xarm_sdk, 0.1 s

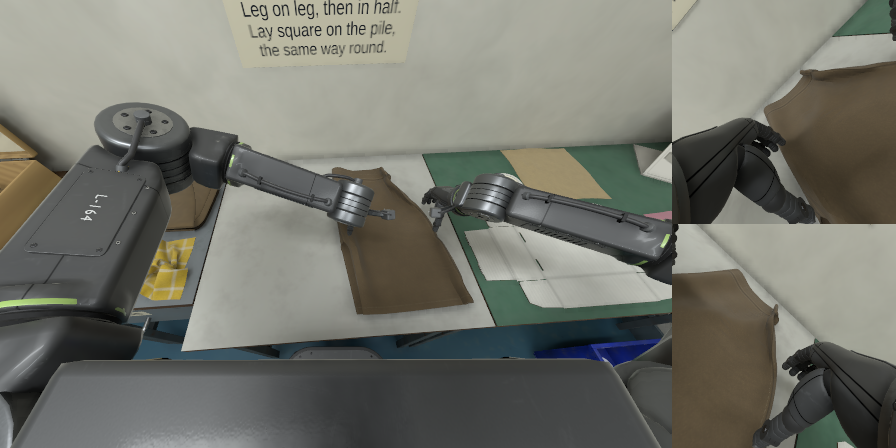R 475 -252 857, 0 0 -100, 100 5 0, 75, tips 13 -5 105, 18 83 105, 3 83 105, -10 83 102, -23 82 89. L 465 -34 857, 0 0 -100, -100 -4 0, 75, tips 13 5 104, 18 -83 106, 3 -83 105, -11 -83 102, -23 -82 89. Base. Head 0 56. Camera 125 -2 1334, 56 0 -83, 0 -100 0
right.set_servo_cartesian([475.4, -252.2, 856.8, 179.9, 0.0, 92.8])
right.set_gripper_position(789)
right.move_thumb(12.5, -4.8, 104.7)
right.move_index(17.9, 82.7, 105.4)
right.move_middle(3.4, 82.7, 105.3)
right.move_ring(-10.4, 83.3, 102.3)
right.move_little(-23.3, 81.8, 89.0)
left.set_servo_cartesian([464.8, -34.4, 857.0, -179.9, 0.2, -87.4])
left.set_gripper_position(794)
left.move_thumb(12.6, 4.7, 104.3)
left.move_index(17.6, -83.1, 105.6)
left.move_middle(3.1, -83.2, 105.0)
left.move_ring(-10.5, -83.1, 102.3)
left.move_little(-22.8, -82.3, 88.7)
base.move(0.0, 0.0, 0.0)
head.move(-0.1, 56.0)

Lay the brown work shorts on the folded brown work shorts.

right.set_servo_cartesian([476.3, -252.0, 848.0, 179.9, 0.0, 92.8])
right.set_gripper_position(787)
right.move_thumb(12.6, -4.7, 104.7)
right.move_index(17.9, 82.6, 105.5)
right.move_middle(3.4, 82.6, 105.3)
right.move_ring(-10.3, 83.2, 102.2)
right.move_little(-23.7, 83.0, 87.8)
left.set_servo_cartesian([464.8, -35.2, 848.4, -179.9, 0.2, -87.4])
left.set_gripper_position(790)
left.move_thumb(12.7, 3.9, 104.2)
left.move_index(17.5, -83.5, 105.5)
left.move_middle(3.2, -83.4, 105.0)
left.move_ring(-10.5, -83.3, 102.3)
left.move_little(-23.1, -83.7, 88.0)
base.move(0.0, -0.1, 0.0)
head.move(-0.3, 56.0)
